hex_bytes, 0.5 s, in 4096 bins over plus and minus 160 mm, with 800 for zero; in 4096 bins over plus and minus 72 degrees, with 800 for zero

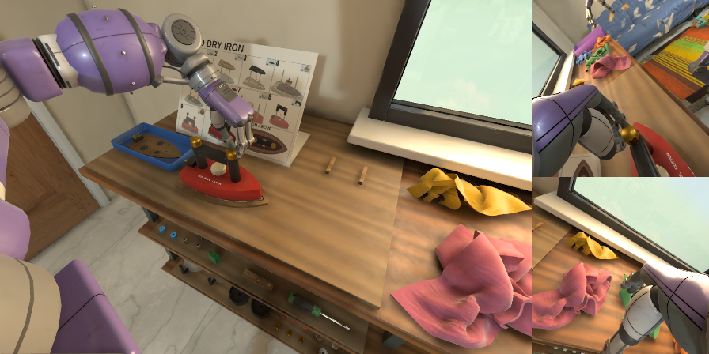R 381 239 49, 0 100 0, 65 0 76, 96, tips 15 -12 123, 21 106 124, 4 106 125, -13 107 122. L -68 309 422, 1 100 1, -89 1 46, 2, tips 10 -39 122, 24 -62 126, 7 -50 123, -11 -44 55. Base. Head 41 43. Camera 457, 0 68 73, 100 0 0

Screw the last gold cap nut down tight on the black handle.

800800800800800800000800800800800800800800800800800800800800800800800800800A447EC9C486F8196A98358086AB84080F82D88E800800800800800
